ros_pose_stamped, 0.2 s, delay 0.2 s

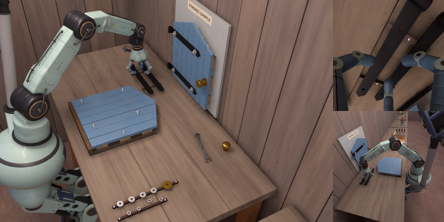R 542 214 48, 7 0 -100, 100 0 7, 50, tips 0 -33 134, 28 17 134, -29 17 134. Base. Camera -29 -1202 1070, 35 68 -65, 89 -45 2
pose: {position: {x: 0.5422, y: 0.2144, z: 0.0480}, orientation: {x: 0.708, y: 0.706, z: 0.027, w: 0.026}}
gripper: {position: 0.0499}
thumb: {thumb_x: 0.0000, thumb_y: -0.0331, thumb_z: 0.1341}
index: {index_x: 0.0282, index_y: 0.0166, index_z: 0.1339}
middle: {middle_x: -0.0285, middle_y: 0.0166, middle_z: 0.1336}
base: {forward: 0.0000, left: 0.0000, turn_left: 0.000}

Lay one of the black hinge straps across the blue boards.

pose: {position: {x: 0.5426, y: 0.2142, z: 0.0231}, orientation: {x: 0.707, y: 0.706, z: 0.027, w: 0.026}}
gripper: {position: 0.0501}
thumb: {thumb_x: 0.0000, thumb_y: -0.0330, thumb_z: 0.1348}
index: {index_x: 0.0284, index_y: 0.0166, index_z: 0.1344}
middle: {middle_x: -0.0284, middle_y: 0.0167, middle_z: 0.1337}
